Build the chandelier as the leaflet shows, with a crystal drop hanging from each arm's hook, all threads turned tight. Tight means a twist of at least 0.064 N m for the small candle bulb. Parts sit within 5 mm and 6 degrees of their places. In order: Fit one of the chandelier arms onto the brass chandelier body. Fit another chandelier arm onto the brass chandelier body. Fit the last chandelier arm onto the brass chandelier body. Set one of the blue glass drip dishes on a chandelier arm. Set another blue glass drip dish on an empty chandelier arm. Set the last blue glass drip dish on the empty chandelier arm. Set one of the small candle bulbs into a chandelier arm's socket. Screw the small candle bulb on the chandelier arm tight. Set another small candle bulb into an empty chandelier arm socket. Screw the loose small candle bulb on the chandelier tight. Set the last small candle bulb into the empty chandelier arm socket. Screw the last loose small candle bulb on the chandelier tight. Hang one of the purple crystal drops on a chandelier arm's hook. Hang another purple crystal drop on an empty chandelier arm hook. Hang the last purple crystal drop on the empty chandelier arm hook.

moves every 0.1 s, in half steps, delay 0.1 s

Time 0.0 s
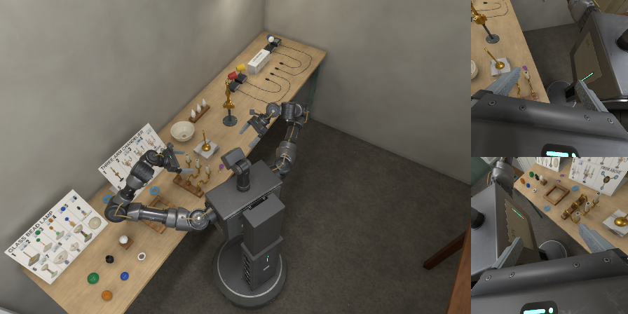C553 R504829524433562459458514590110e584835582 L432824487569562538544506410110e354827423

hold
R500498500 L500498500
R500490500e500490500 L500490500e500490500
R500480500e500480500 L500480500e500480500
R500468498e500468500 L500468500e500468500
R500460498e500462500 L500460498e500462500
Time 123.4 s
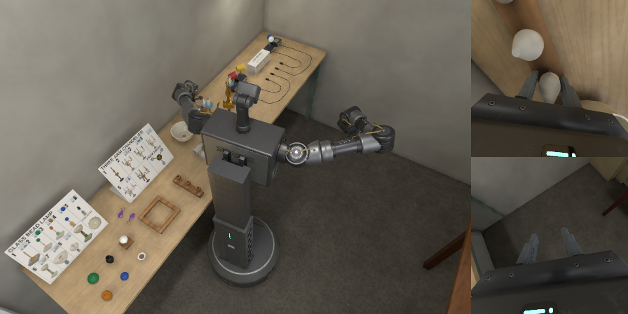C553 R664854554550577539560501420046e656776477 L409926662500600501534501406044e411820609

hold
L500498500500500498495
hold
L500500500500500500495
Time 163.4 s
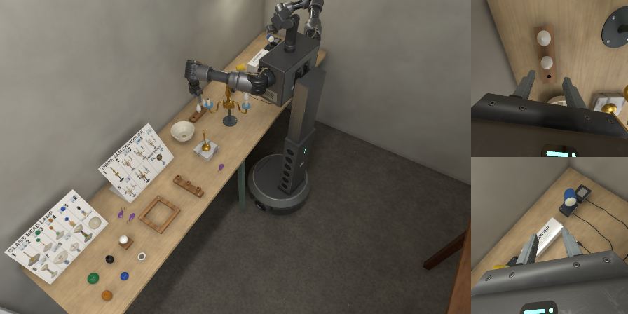C553 R556854813477577559594501535046e627776784 L420897674501600500559500419055e432793625

L500526500
hold
L500502498
hold
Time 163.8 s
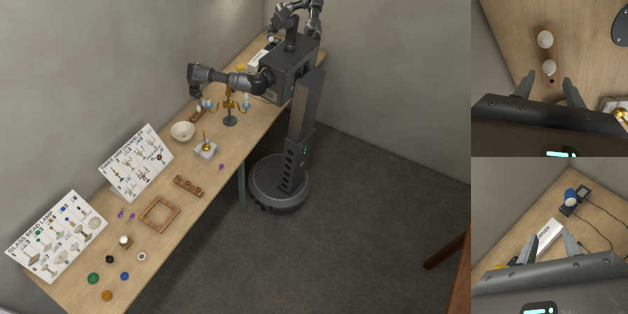C553 R556854813477577559594501535046e627776784 L419904675500600500558500418055e434797628

hold
hold
hold
L500518500
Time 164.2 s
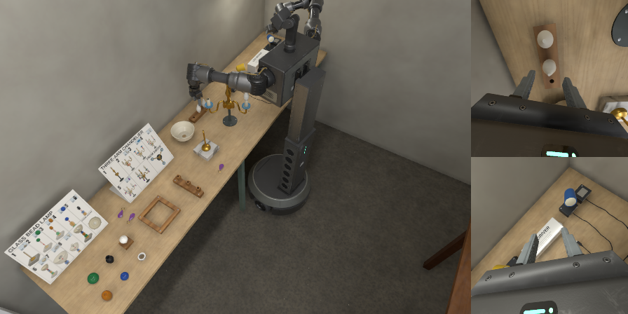C553 R556854813477577559594501535046e627776784 L419904675500600500558500418055e433797627

L500538500
L500554498
L498558500500502500500
L498562500
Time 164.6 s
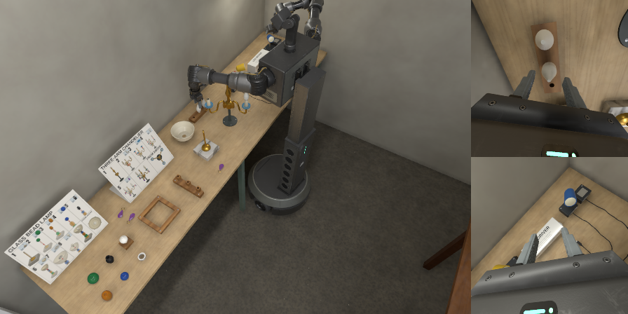C553 R556854813477577559594501535046e627776784 L419912675500600500558500418055e434802629

L500562500
L500552500
L500542500
L500524500
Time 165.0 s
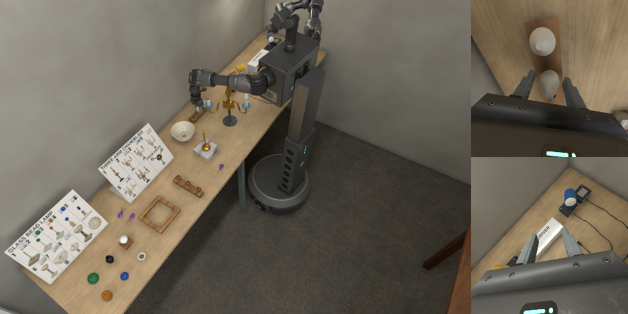C553 R556854813477577559594501535046e627776784 L419923675500600500557500418055e437811632

L500510498
hold
L500500500500500500495
hold
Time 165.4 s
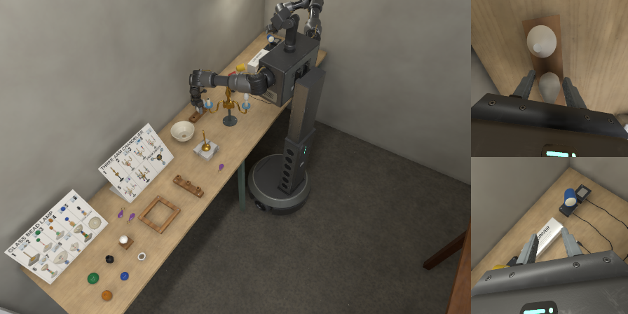C553 R556854813477577559594501535046e627776784 L419925675500600500557500418055e438814633

hold
hold
hold
hold
L500500500500500500495
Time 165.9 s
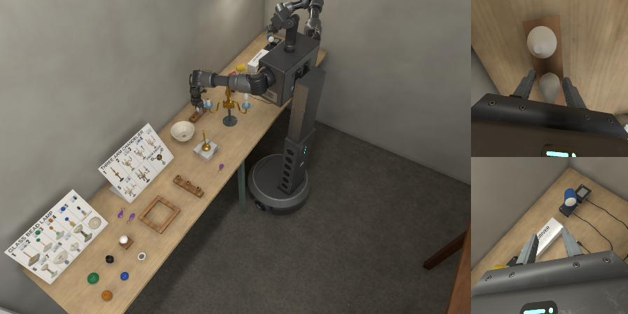C553 R556854813477577559594501535046e627776784 L419925675500600500557500418050e438814633

hold
L500500500500500500495
hold
L500498498500500500495
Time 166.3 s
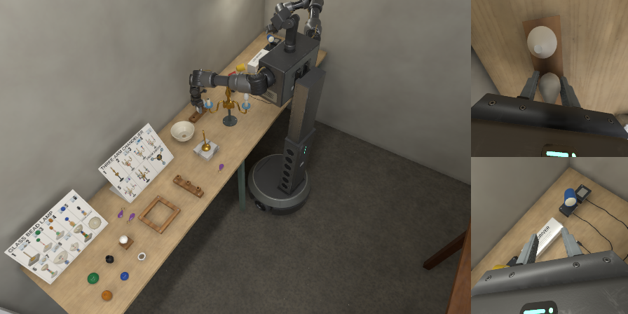C553 R556854813477577559594501535046e627776784 L419925675500600500557500418040e438814633

hold
L500500500500500500495
hold
hold
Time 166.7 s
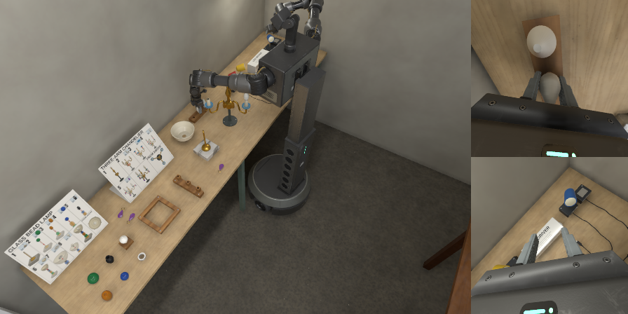C553 R556854813477577559594501535046e627776784 L419925675500600500557500418034e438814633

hold
L500478500500500500495
L500454498500498500500
L501426492500490502500
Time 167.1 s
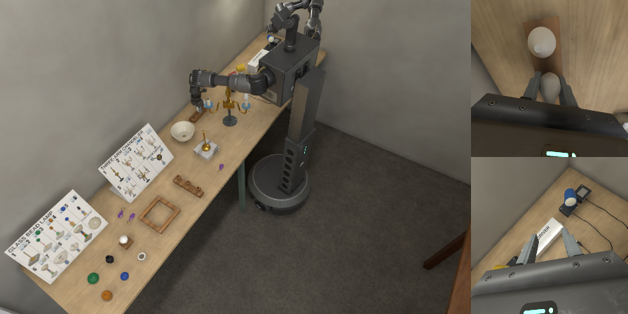C553 R556854813477577559594501535046e627776784 L419921675500600500557500418034e437810632

L506414483496480501500
L507400477494470501500
L510394473492462501500
L512398471494458501500
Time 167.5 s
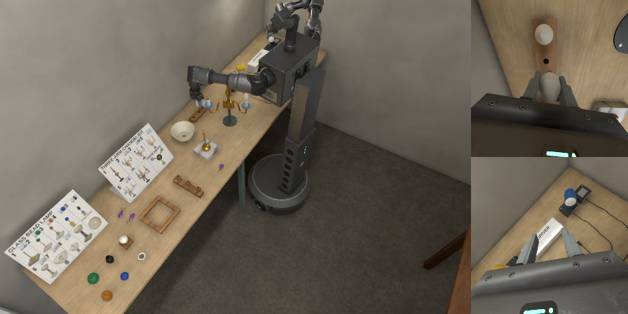C553 R556854813477577559594501535046e627776784 L420902671499600497572499430034e433797625

L517408468494458501500
L519418466496458499500
L520428468498458500500
L522438469498458500500
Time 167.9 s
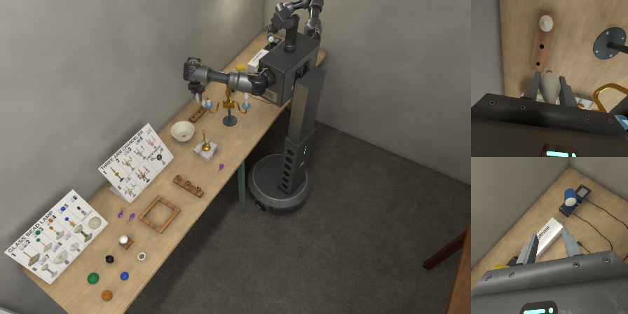C553 R556854813477577559594501535046e627776784 L424885665499600494589498454034e430786616

L524444469500458500500
L524448469500458498500
L524452469502460498500e498470457
L524456469502460500500e501458462
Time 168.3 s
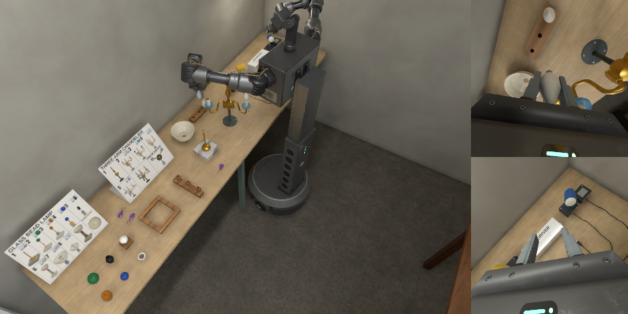C553 R556854813477577559594501535046e627776784 L428876659501600494598498478034e429782609

L526458469502458500500e503456462
L526456471502458500500
L524456471500458500500
L524456471500460498500e505470462
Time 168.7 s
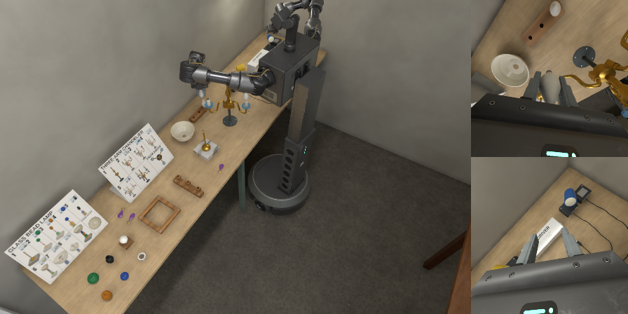C553 R556854813477577559594501535046e627776784 L434866653501600497599499511034e430774599

L524458471502460498500e509462463
L524460471502462500500e509466463
L524462473502464500500
L519464476502468500500
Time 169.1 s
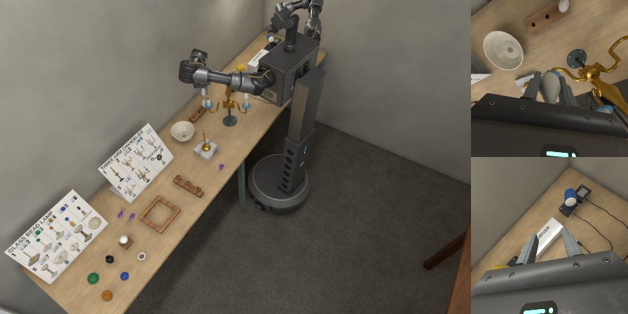C553 R556854813477577559594501535046e627776784 L438858648502600498594498534034e431768593

L517466478500470500500
L517468480500472500500e509474475
L517472482502474500500e513466478
L514474484502478500500e513470478
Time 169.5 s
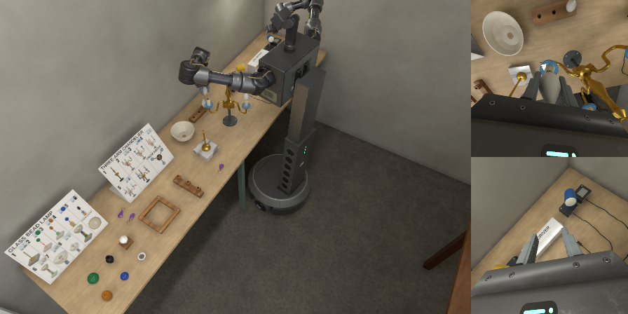C553 R556854813477577559594501535046e627776784 L442851643502600500584498554034e433762585

L514478484500480500500
L512484486500482498500
L510492489500484498500
L505506493500490500500
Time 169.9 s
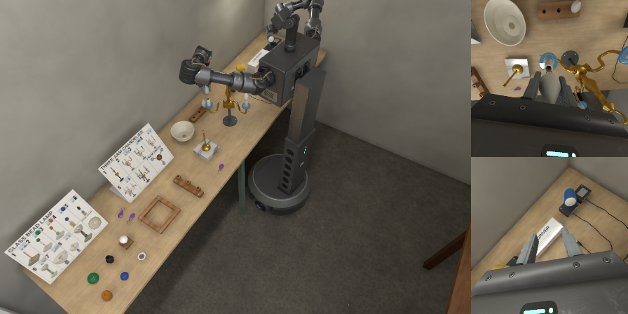C553 R556854813477577559594501535046e627776784 L444848640502600501576497565034e434760582

L503518496
L502522498500498500500
L502516500
L500508500
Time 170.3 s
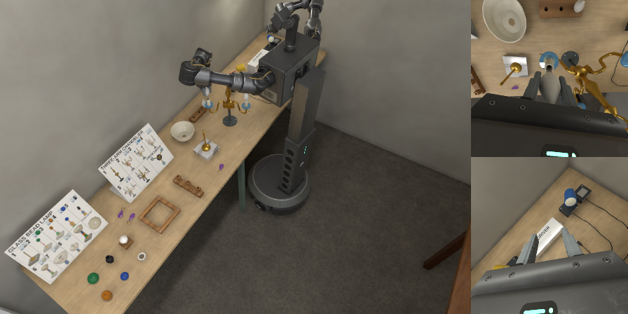C553 R556854813477577559594501535046e627776784 L445851640502600501575498567034e434762582

hold
hold
hold
L500502500
L500508500
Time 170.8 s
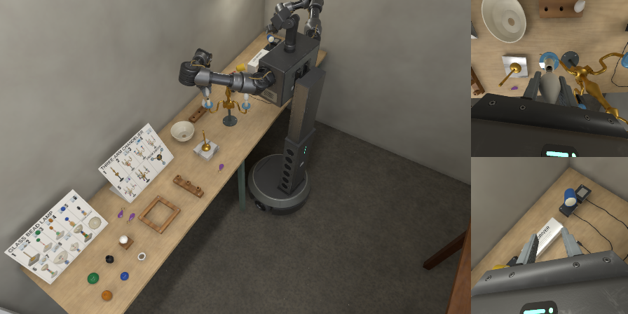C553 R556854813477577559594501535046e627776784 L444851640502600501575498567034e433763582

L498510502500502498500
L498510502
L498508500
L500510500
